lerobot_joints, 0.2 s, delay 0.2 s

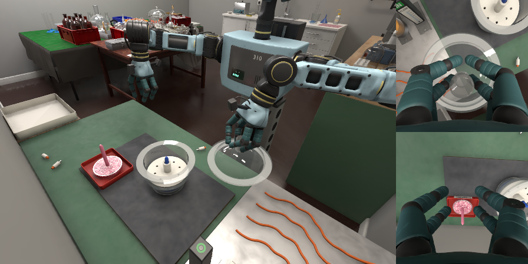R joints 94 54 -77 103 93 -102 -45, 482 -231 249, 9 1 -100, -8 100 0, 38, tips 19 -27 131, 19 27 131, -19 27 131, -19 -26 131. L joints 115 63 -101 123 -87 75 -56, 463 188 241, 34 -17 -93, -44 -90 0, 3, tips 19 12 128, 19 -7 126, -19 -16 130, -19 16 130. Torso joints 655. Base. Camera 855 391 602, -60 -53 -60, -68 73 3
{"right_j1.pos": 94.4, "right_j2.pos": 53.9, "right_j3.pos": -76.6, "right_j4.pos": 103.2, "right_j5.pos": 92.8, "right_j6.pos": -102.2, "right_j7.pos": -45.2, "right_grip.pos": 34, "right_thumb_x.pos": 18.6, "right_thumb_y.pos": -27.3, "right_thumb_z.pos": 131.0, "right_index_x.pos": 18.6, "right_index_y.pos": 27.0, "right_index_z.pos": 130.8, "right_middle_x.pos": -18.6, "right_middle_y.pos": 27.1, "right_middle_z.pos": 131.1, "right_ring_x.pos": -18.6, "right_ring_y.pos": -26.5, "right_ring_z.pos": 130.7, "left_j1.pos": 114.6, "left_j2.pos": 63.4, "left_j3.pos": -100.7, "left_j4.pos": 122.8, "left_j5.pos": -86.8, "left_j6.pos": 75.2, "left_j7.pos": -56.2, "left_grip.pos": 2, "left_thumb_x.pos": 18.6, "left_thumb_y.pos": 11.9, "left_thumb_z.pos": 127.7, "left_index_x.pos": 18.6, "left_index_y.pos": -7.0, "left_index_z.pos": 126.2, "left_middle_x.pos": -18.6, "left_middle_y.pos": -16.4, "left_middle_z.pos": 130.0, "left_ring_x.pos": -18.6, "left_ring_y.pos": 16.1, "left_ring_z.pos": 130.1, "t1.pos": 654.5, "forward.pos": 0.0, "left.pos": 0.0, "turn_left.pos": 0.0}

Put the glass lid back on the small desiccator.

{"right_j1.pos": 94.4, "right_j2.pos": 54.0, "right_j3.pos": -76.5, "right_j4.pos": 103.4, "right_j5.pos": 92.9, "right_j6.pos": -102.2, "right_j7.pos": -45.1, "right_grip.pos": 34, "right_thumb_x.pos": 18.6, "right_thumb_y.pos": -27.0, "right_thumb_z.pos": 131.0, "right_index_x.pos": 18.6, "right_index_y.pos": 26.7, "right_index_z.pos": 130.7, "right_middle_x.pos": -18.6, "right_middle_y.pos": 26.4, "right_middle_z.pos": 130.4, "right_ring_x.pos": -18.6, "right_ring_y.pos": -26.1, "right_ring_z.pos": 131.2, "left_j1.pos": 112.3, "left_j2.pos": 39.7, "left_j3.pos": -99.6, "left_j4.pos": 103.9, "left_j5.pos": -85.9, "left_j6.pos": 73.2, "left_j7.pos": -51.3, "left_grip.pos": 3, "left_thumb_x.pos": 18.6, "left_thumb_y.pos": 11.5, "left_thumb_z.pos": 127.8, "left_index_x.pos": 18.6, "left_index_y.pos": -7.1, "left_index_z.pos": 126.1, "left_middle_x.pos": -18.6, "left_middle_y.pos": -5.9, "left_middle_z.pos": 125.8, "left_ring_x.pos": -18.6, "left_ring_y.pos": 4.2, "left_ring_z.pos": 125.7, "t1.pos": 654.7, "forward.pos": 0.0, "left.pos": -0.1, "turn_left.pos": 0.0}
